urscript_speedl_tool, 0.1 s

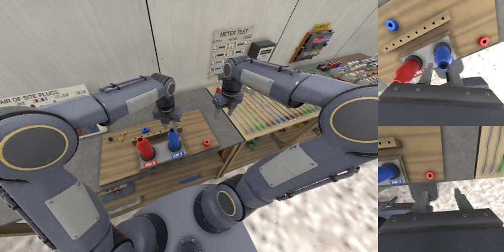R 158 429 404, 0 100 0, 94 0 34, 63. L -88 466 360, 0 100 0, 99 0 -17, 36. Base. Camera 677, 0 78 62, 100 0 0

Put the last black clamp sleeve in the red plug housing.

speedl(in_tool([0.000, 0.000, 0.000, 0.00, 0.00, 0.00]), a=5) # right
rq_move(110) # right
speedl(in_tool([-0.003, -0.173, 0.002, 0.00, 0.04, -0.15]), a=5) # left
rq_move(171) # left
set_base([0.000, 0.000, 0.00])
